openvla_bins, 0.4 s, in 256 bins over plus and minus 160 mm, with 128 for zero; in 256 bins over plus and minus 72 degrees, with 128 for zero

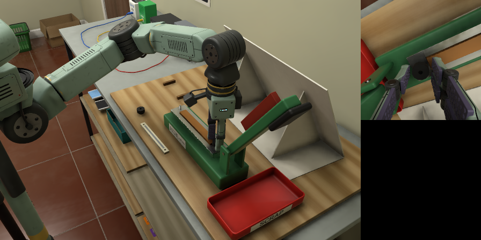R 96 47 798, 3 79 61, -7 -61 79, 34. Camera 638, -3 -79 -61

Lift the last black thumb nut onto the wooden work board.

128 128 129 129 155 149 42
